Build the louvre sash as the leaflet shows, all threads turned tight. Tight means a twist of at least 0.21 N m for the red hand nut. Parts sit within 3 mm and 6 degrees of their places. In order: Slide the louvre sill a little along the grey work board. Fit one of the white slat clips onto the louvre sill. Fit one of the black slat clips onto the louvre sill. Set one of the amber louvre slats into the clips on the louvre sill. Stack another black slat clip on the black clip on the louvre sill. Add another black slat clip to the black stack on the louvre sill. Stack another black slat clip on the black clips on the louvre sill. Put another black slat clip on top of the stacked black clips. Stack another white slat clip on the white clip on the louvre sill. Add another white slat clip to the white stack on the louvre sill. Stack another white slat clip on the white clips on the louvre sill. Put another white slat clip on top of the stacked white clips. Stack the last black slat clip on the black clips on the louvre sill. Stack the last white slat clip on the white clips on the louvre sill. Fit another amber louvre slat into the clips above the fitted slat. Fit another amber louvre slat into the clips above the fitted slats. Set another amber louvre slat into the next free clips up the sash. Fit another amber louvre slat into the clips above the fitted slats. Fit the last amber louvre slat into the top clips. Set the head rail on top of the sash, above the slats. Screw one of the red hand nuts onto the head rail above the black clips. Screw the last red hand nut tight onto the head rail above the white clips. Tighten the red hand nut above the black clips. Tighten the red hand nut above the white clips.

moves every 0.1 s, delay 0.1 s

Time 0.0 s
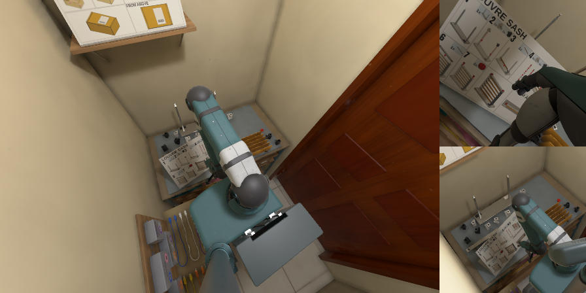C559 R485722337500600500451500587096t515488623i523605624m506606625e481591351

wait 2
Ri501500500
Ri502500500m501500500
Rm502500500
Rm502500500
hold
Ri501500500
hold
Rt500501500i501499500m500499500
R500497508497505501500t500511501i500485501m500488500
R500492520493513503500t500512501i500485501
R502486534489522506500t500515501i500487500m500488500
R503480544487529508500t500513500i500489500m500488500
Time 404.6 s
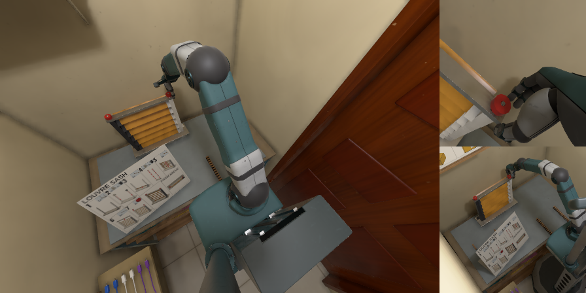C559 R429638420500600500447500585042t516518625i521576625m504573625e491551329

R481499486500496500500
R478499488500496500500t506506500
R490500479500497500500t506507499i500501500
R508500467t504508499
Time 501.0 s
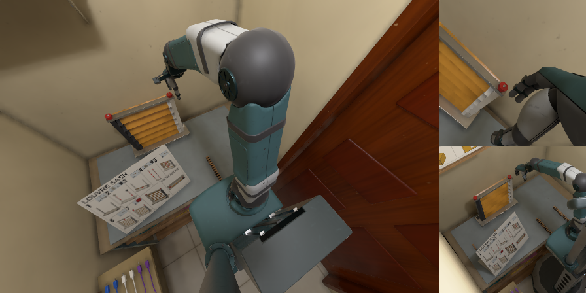C559 R447613389500600500446500584064t515508624i522586625m504587625e511531297

done
